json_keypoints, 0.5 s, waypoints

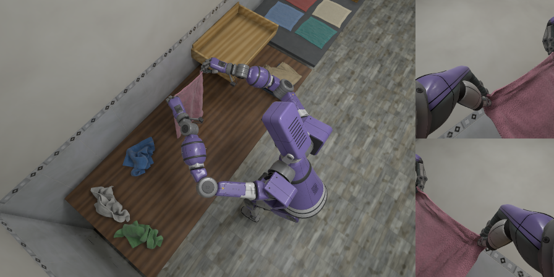R 740 -132 447, 71 29 -64, 59 25 77, 0, tips 17 38 125, 21 51 126, 8 50 127, -13 47 122. L 739 131 448, 71 -28 -64, -59 24 -77, 0, tips 17 -41 125, 22 -53 126, 4 -48 126, -12 -47 122. Base. Camera 160 604 1583, 24 -33 -91, -79 -62 2
{"right": {"points": [654.8, -166.6, 524.3, 734.2, -134.5, 439.7, 746.1, -129.6, 455.0], "thumb": [17.3, 37.5, 125.3], "index": [20.8, 50.6, 125.7], "middle": [8.4, 50.3, 127.1], "ring": [-12.5, 46.6, 122.0]}, "left": {"points": [653.0, 164.4, 525.3, 732.8, 132.9, 440.7, 744.7, 128.1, 456.1], "thumb": [16.9, -40.8, 124.9], "index": [22.0, -53.3, 126.4], "middle": [3.5, -47.9, 126.1], "ring": [-12.3, -46.7, 121.9]}, "base": [0.0, 0.0, 0.000]}

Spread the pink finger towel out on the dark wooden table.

{"right": {"points": [617.9, -165.1, 487.9, 690.9, -135.3, 397.0, 703.8, -129.9, 411.3], "thumb": [19.1, 71.7, 108.4], "index": [19.0, 31.6, 116.6], "middle": [5.0, 38.1, 120.0], "ring": [-12.5, 47.0, 122.0]}, "left": {"points": [616.2, 161.8, 488.5, 689.4, 132.9, 397.4, 702.4, 127.8, 411.7], "thumb": [19.3, -72.7, 108.9], "index": [19.2, -32.4, 116.9], "middle": [5.4, -37.6, 120.0], "ring": [-12.4, -47.2, 121.5]}}
